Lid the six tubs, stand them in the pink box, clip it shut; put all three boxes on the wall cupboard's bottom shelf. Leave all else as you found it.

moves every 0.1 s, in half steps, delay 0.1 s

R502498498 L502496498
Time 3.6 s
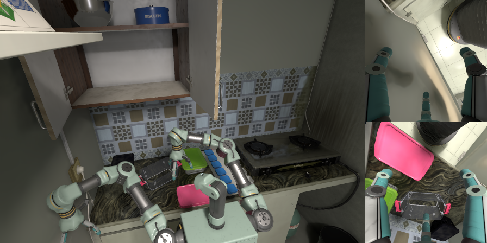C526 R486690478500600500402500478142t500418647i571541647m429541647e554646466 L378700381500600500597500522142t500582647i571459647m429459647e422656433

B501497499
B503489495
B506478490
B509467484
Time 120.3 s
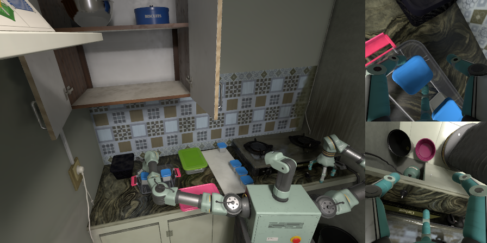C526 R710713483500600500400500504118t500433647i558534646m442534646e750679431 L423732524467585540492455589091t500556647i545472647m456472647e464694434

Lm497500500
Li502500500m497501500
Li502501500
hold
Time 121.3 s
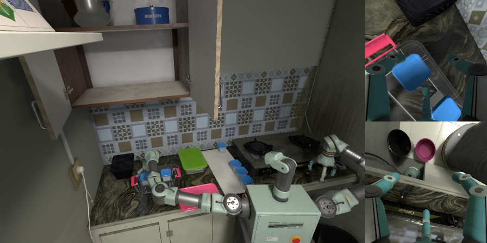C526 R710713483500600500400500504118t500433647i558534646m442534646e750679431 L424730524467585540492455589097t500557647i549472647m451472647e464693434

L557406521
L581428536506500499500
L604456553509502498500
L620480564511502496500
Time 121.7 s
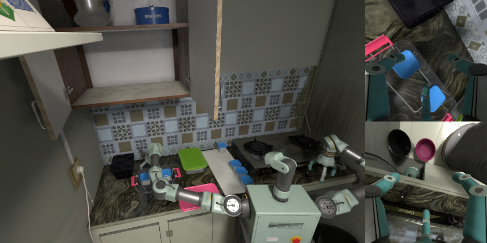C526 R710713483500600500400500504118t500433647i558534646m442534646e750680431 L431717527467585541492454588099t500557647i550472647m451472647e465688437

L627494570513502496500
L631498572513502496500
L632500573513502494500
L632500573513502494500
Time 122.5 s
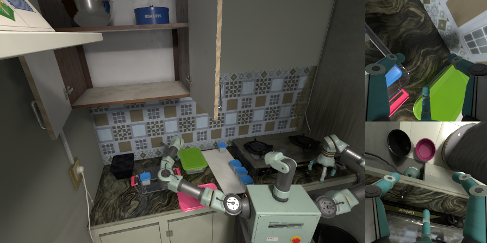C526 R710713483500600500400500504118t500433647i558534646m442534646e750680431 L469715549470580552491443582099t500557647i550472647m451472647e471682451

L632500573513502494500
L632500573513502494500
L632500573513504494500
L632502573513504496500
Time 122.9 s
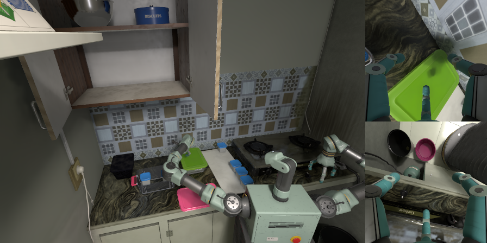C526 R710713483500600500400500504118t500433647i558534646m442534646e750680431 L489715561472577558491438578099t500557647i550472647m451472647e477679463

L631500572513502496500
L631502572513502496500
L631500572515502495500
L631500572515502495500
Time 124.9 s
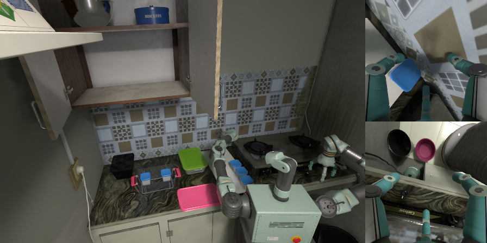C526 R711713483500600500400500504118t500433647i558534646m442534646e750679430 L578719614481557580487418556099t500557647i550472647m451472647e550685507

hold
L498498498
hold
hold
L498530498502500498500
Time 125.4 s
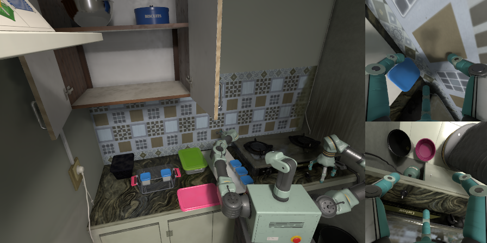C526 R710713483500600500400500504118t500433647i558534646m442534646e750679430 L578719614481557580488418556099t500557647i550472647m451472647e551685507

L498558498t500495500i496502500m503502500
L498568498t500494500m504502500
L498556498i496502500m504502500
L498534498i496502500m504502500
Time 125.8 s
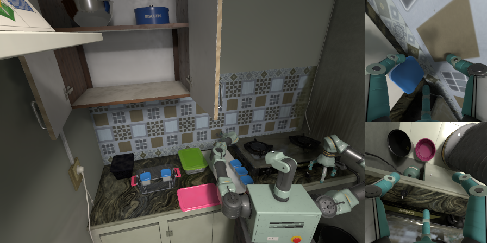C526 R710713483500600500400500504118t500433647i558534646m442534646e750679430 L578725614481557580487418555093t500554647i547473647m453473647e550689508

Li496502500m504502500e512508502
Lt500498500
L497496495t500495499i493504499m506504499
L497484495t500482497i477513495m523513495
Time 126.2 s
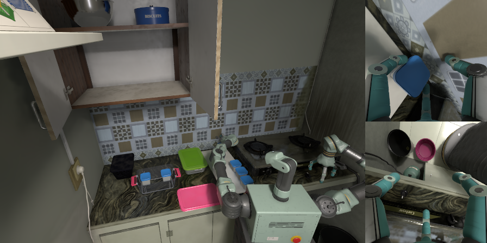C526 R710713483500600500400500504118t500433647i558534646m442534646e750680430 L578730614482557580487418555086t500551647i544475647m456475647e550691508

L496464497t500470493i462521487m538521487
L496426497t500504501i500497501m501497501
L497390495i501491501m499491501
L495368493t500519503i501487501m499488501
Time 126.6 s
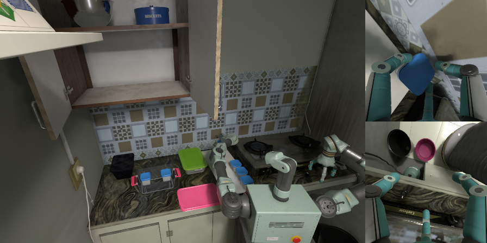C526 R710713483500600500400500504118t500433647i558534646m442534646e750680430 L578726615482557580487418555064t500530643i542486646m458485646e550689508

L490362488i500493500m501493500
L472380478i499496500
L450402466
L419436447i498500499m502500499
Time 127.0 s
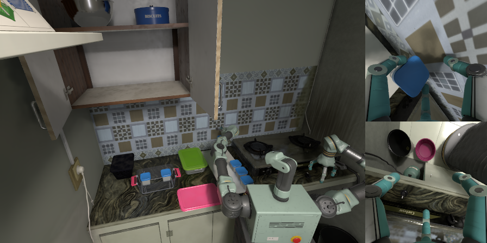C526 R711713483500600500400500504118t500433647i558534646m442534646e750680430 L578707614482557580487418555086t500549646i544472647m456472647e551678506

L395464433i498502499m502502499e370450468
L381484422i497503499e352462457
L374494416i497503500m503503500
L372498414
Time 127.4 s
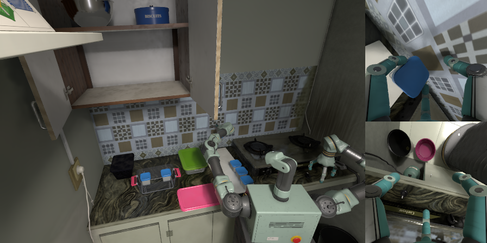C526 R710713483500600500400500504118t500433647i558534646m442534646e750679430 L564699605481556581487417555086t500549646i544473646m456473646e533670501

L370500415i497502500m503503500
L370500415i496502500m503502500
L370500415498498500500
L370500415i496502501m504502500
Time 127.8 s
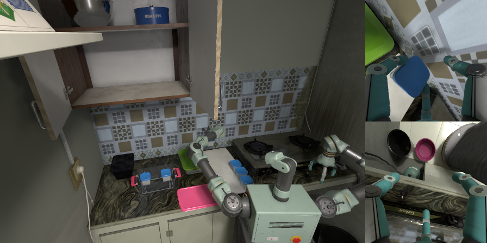C526 R710713483500600500400500504118t500433647i558534646m442534646e750680430 L545699593482556581487417555084t500549646i544474646m456475646e510668491

L370500415
L370500415
L370500415i496502500m504501500
L372498416m505501500e405528400
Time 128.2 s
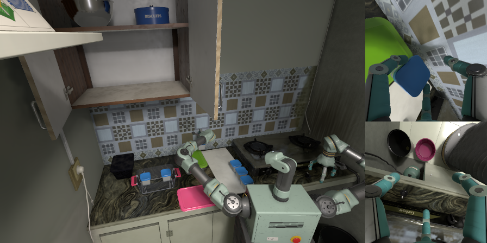C526 R710713483500600500400500504118t500433647i558534646m442534646e750680430 L526700580481557580487418555083t500549646i543475647m456476646e492670478

L372500416e412534397
L372498416i495501499e420536397
L372500416m505500500e427542394
L372500416e435550396
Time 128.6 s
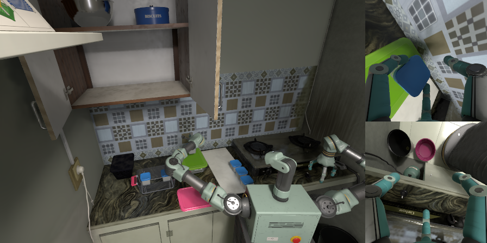C526 R710713483500600500400500504118t500433647i558534646m442534646e750680430 L506700567481557580487418555083t500549646i544476647m457476647e478675462

L374500416e441558395
L372500416i494500500
L374498416
L372500416
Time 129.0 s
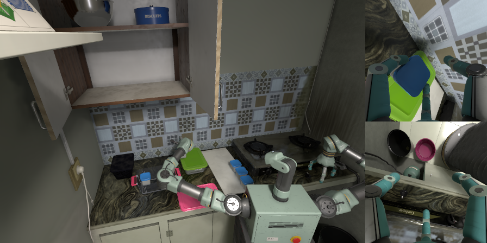C526 R710713483500600500400500504118t500433647i558534646m442534646e750680431 L487700555481557580487418555083t500549646i543476647m457475647e468683446

L372498416m506501500
L372498416
L372498416
L372498416i494501499
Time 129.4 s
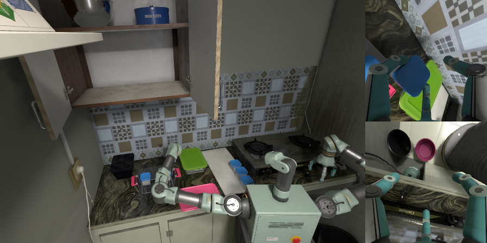C526 R710713483500600500400500504118t500433647i558534646m442534646e750679431 L467700542481557580487418555083t500549646i543475647m457475647e464692431

L376500417
L394510428i493501499
L414518440
L439522457m507501499
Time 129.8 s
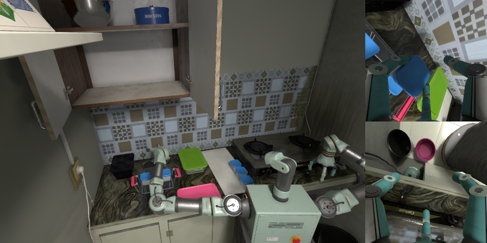C526 R710713483500600500400500504118t500433647i558534646m442534646e750679431 L448701530481557580487418555083t500549646i543476646m457475647e462700421

L459518472
L477510483
L490502490
hold
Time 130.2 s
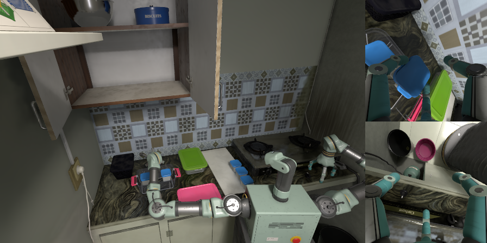C526 R710713483500600500400500504118t500433647i558534646m442534646e750679431 L440704525481557580487418555083t500549646i543476646m457475647e462704416

hold
Li493501500
Lm508501499
L502502498
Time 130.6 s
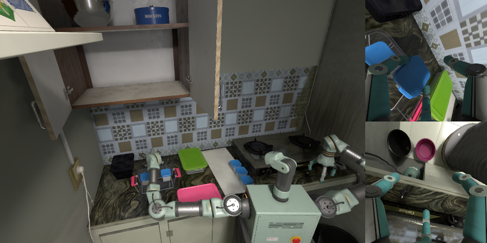C526 R710713483500600500400500504118t500433647i558534646m442534646e750679431 L440704524481557580487418555083t500549646i543475646m457475646e462704416

L502524500m508501500e502516498
L502552502500498502500
L502574502i492501500
L502588502498498502500
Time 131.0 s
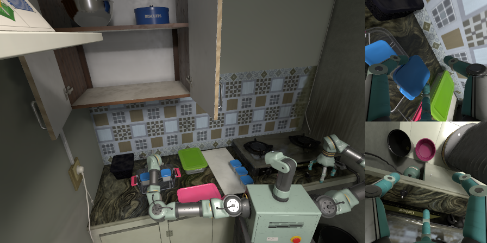C526 R710713483500600500400500504118t500433647i558534646m442534646e750679431 L440709524480557580487418555083t500549646i543475647m457475647e462705416

L502592502
L504588503
L504570501
L502548500i491501499m508501499
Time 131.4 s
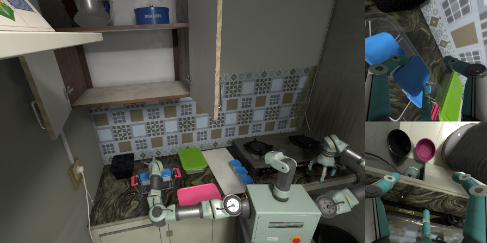C526 R710713483500600500400500504118t500433647i558534646m442534646e750679431 L440723525480558579487418556083t500549646i543475647m457475647e463709413

L500530498
L500518498t500505500i495499499m504499499
L500512498t500507500i498498500m501497500
Li499498500m500497500
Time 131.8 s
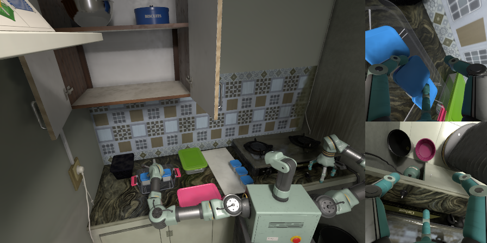C526 R710713483500600500400500504118t500433647i558534646m442534646e750679431 L440728525480558579487418556086t500552646i543474647m457474646e463710411

Li500498500m500497500
L500502498i501498500m499497500
Li502497500m498496500
Lm497496500
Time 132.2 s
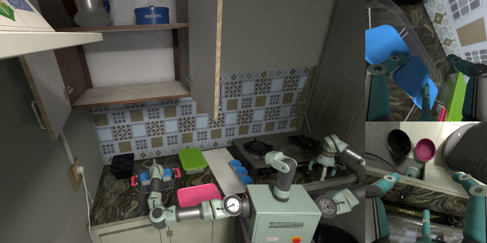C526 R710713483500600500400500504118t500433647i558534646m442534646e750679431 L440729525480557579487418556089t500556646i544474647m456474646e463710411

Li503497500
Lm496495500
Li504496500m495495500
Li504496500
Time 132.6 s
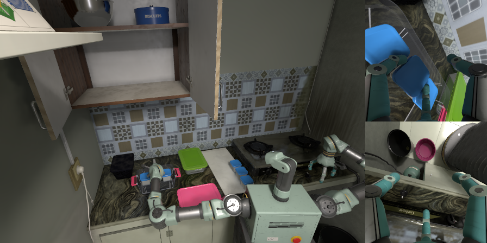C526 R710713483500600500400500504118t500433647i558534646m442534646e750679431 L440729525480557579487418556090t500556646i545474647m456474646e463710411

Li505496500m494494500
Lm494494500
Lm494494500
Li504496500m494494500
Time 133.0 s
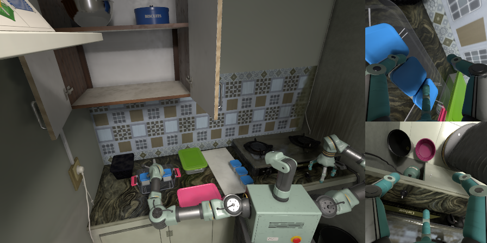C526 R710713483500600500400500504118t500433647i558534646m442534646e750679431 L440728525480557579487418556093t500556646i547473647m454474646e463710411

hold
L500502498m494493500
Lm494493500
hold
Li503496500
hold
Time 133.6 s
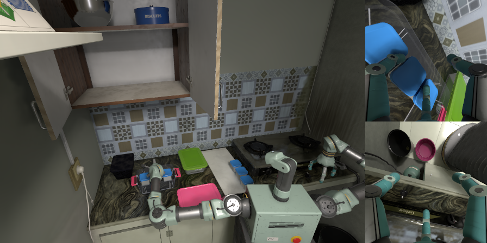C526 R710713483500600500400500504118t500433647i558534646m442534646e750679431 L440728525480557579487418556096t500556646i549472647m452473647e463710411

hold
L500492498
L500478498t500502500i504495499m493492499
L500452498m493492499
L503424496i501499499e497484518
L516404499498500502500i499503500m502502500e497476528
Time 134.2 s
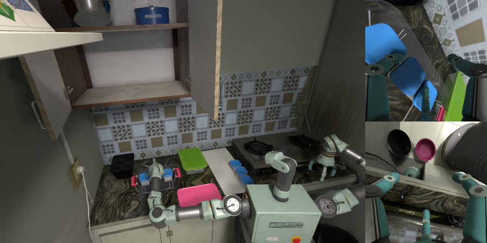C526 R710713483500600500400500504118t500433647i558534646m442534646e750679431 L440726525480558579486418556105t500557646i552468646m446467646e463709412

L536402503496500499500i498503500m504505500
L571424510492500498500i498502501m505506501
L603452516488500498500
L629478519486500497500
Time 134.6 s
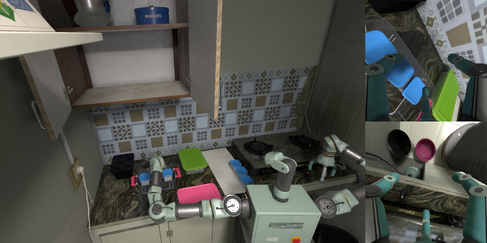C526 R710713483500600500400500504118t500433647i558534646m442534646e750679431 L444713526480559578486419557102t500558646i551470646m448469646e462706416

L641490521484500497500
L646496523485500495500
L648498523485500495500
L648500523485500495500
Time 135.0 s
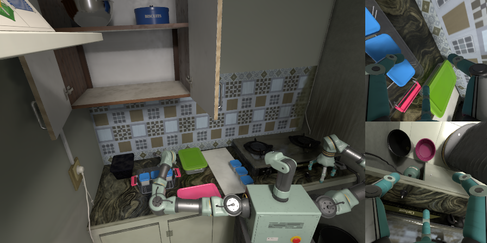C526 R710713483500600500400500504118t500433647i558534646m442534646e750679431 L464711530481565573485424563099t500558646i550471647m450471647e462699423

L650500523484500497500e520432587
L650502523482500497500
L648500523482500497500
L646500523483500495500
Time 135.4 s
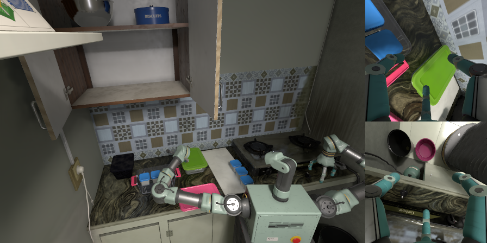C526 R710713483500600500400500504118t500433647i558534646m442534646e750679431 L486711534482571568483430569099t500558646i550471647m450471647e464690435

L648500523483502495500
L648500523485502495500e560428608
L648500523485502495500
L649500521485500495500
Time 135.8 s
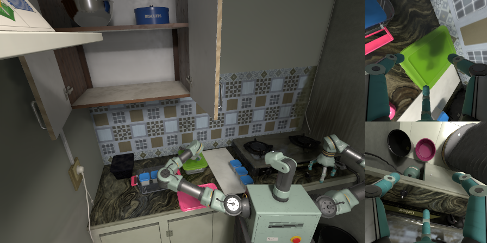C526 R710713483500600500400500504118t500433647i558534646m442534646e750679431 L509712538484578561482437575099t500558646i550471647m450471647e471679451

L648500523485500495500
L648500523483500495500
L648500523482500497500
L648502523482500497500
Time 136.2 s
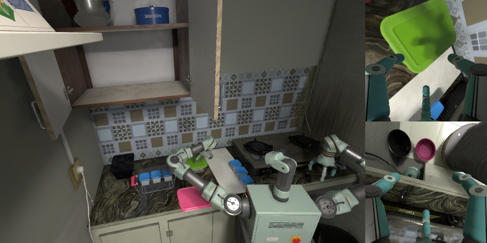C526 R710713483500600500400500504118t500433647i558534646m442534646e750680431 L531712541486583554480444580099t500558646i550471647m450471647e483670467

L648500523485502495500
L646500523485502495500
L646500523485502495500e625476580
L646500523485500495500
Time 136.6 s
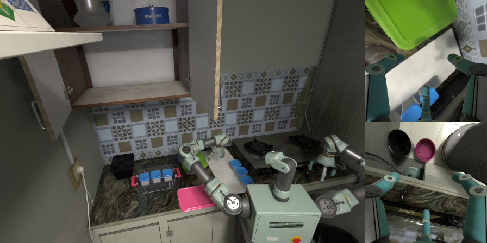C526 R710713483500600500400500504118t500433647i558534646m442534646e750680431 L554713545488588547479452585099t500558646i550471647m450471647e500664482

L646502523485500495500
L646502523485500495500
L641506521485500495500
L613522516489500496500
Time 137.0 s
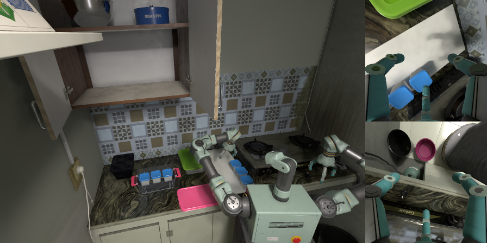C526 R710713483500600500400500504118t500433647i558534646m442534646e750680430 L576713549490592539478460589099t500558646i550471647m450471647e520661493

L577542511
L542548504496500497500
L520542502
L508526500
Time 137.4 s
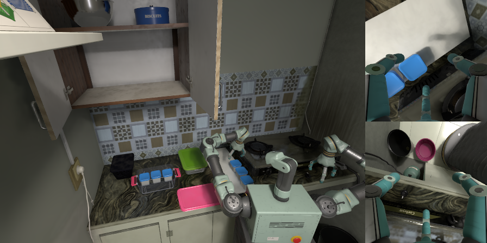C526 R711713483500600500400500504118t500433647i558534646m442534646e750679431 L591718552491594534478465591099t500558646i550471647m450471647e534664499

hold
hold
hold
hold
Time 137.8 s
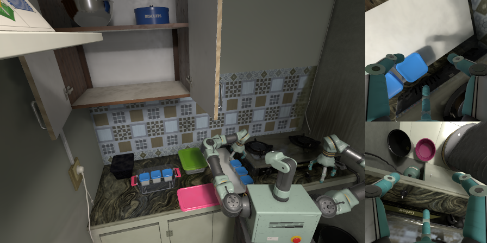C526 R710713483500600500400500504118t500433647i558534646m442534646e750679430 L593722552492594534477465591099t500558646i550471647m450471647e534666500

hold
hold
hold
L496498497
L494498499
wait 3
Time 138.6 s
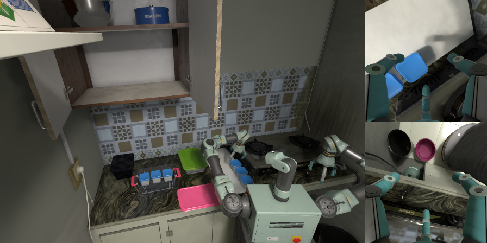C526 R710713483500600500400500504118t500433647i558534646m442534646e750679430 L592722552492594534477465591099t500558646i550471647m450471647e534666500

hold
L497530495
L497560495t500498500i497502500m503502500
L497572495t500491500i496503500
L498560498m504502500
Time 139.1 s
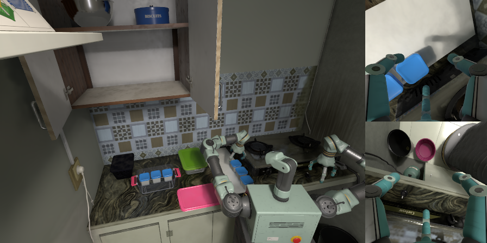C526 R711713483500600500400500504118t500433647i558534646m442534646e750679430 L592725552492594534478465591098t500557646i549471647m451472647e534668500

L498534498t500498500i496503500m504502500
Lt500501500i496502500m504502500
Lt500499500i499501500m501500500
L498496498t500486499i485508498m515509498
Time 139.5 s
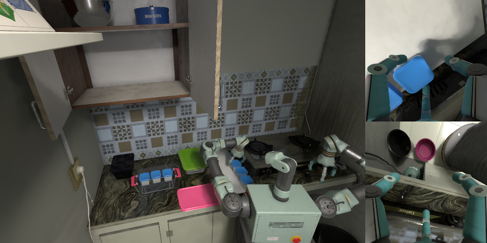C526 R710713483500600500400500504118t500433647i558534646m442534646e750679430 L592733552492594534477465591087t500551646i545474647m455474647e533673502

L498484498t500471494i467519490m533519490
L498464498t500465489i457524482m543525482
L498424498t500512501i501495500m499495500
L496388497t500526505i503489501m497489501
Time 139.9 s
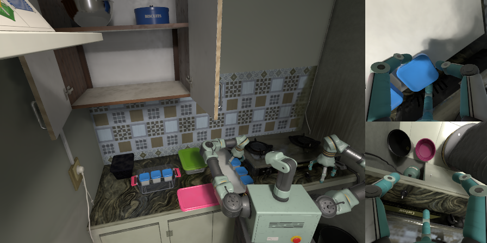C526 R710713483500600500400500504118t500433647i558534646m442534646e750680430 L592732552492594534477465591058t500524641i542487645m458487645e533672502

L493364496500500500500t500527505i503487501m497487501
L485360493t500509501i501491500m500492500
L464380487i499494500m502494500
L439406480500500502500t500499500i498500500m502499500
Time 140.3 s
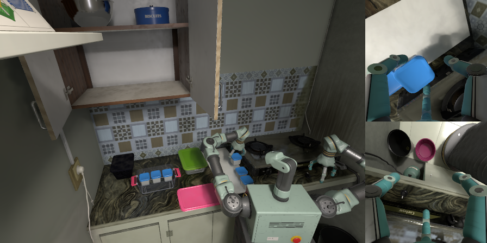C526 R711713483500600500400500504118t500433647i558534646m442534646e750679430 L591714552492594534477465591086t500550646i545474646m455475646e534662498

L404442471499500504500i499503500m501502500
L377468464499500506500
L359486460496500507500i499502500m501502500
L352496457496500507500
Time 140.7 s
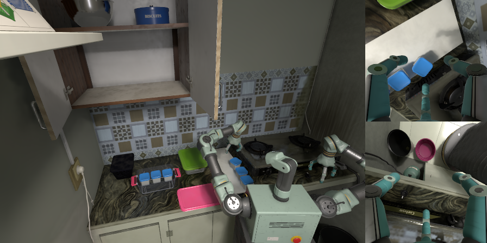C526 R710713483500600500400500504118t500433647i558534646m442534646e750679431 L578703548490594533478465591084t500550646i543475646m457474646e521654490

L352500455496500507500
L350502454498500508500
L350502454
L350500454499500506500
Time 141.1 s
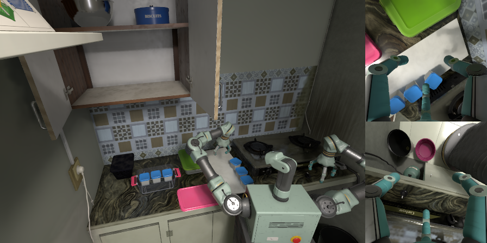C526 R710713483500600500400500504118t500433647i558534646m442534646e750680430 L558703542487594532480466592083t500549646i543475646m458475646e508655483

L350500454498500508500
L350502454496500507500
L350502456496500507500
L350502456496500507500
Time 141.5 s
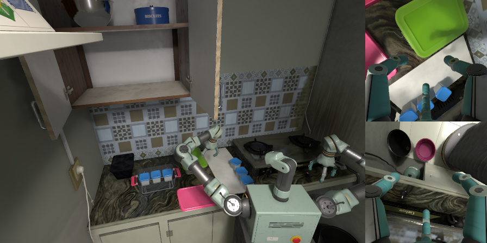C526 R710713483500600500400500504118t500433647i558534646m442534646e750680430 L535703535484593532481465592083t500549646i543475646m458475646e492658470

L350502456498500508500
L350500454498500508500
L352500455498500508500
L352500455498500508500
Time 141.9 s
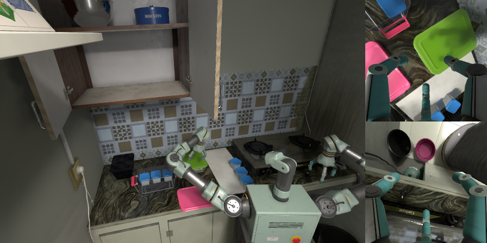C526 R710713483500600500400500504118t500433647i558534646m442534646e750680431 L512703529480593531482466592083t500549646i543475646m458475646e480663457

L352502455498500508500
L352502455498500508500
L352502455e459558437
L352502457498500508500e465562448
